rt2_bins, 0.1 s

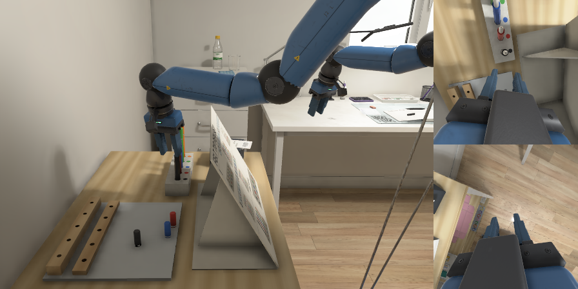R 657 81 980, 30 10 -95, 43 -90 5, 34. L 378 630 959, 20 -16 -97, -49 -87 4, 36. Base. Camera -605 642 1345, 93 -14 -35, -14 -99 1

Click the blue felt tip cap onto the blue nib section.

0 128 128 128 128 128 128 162 110 131 123 126 127 119 157 128 128 128
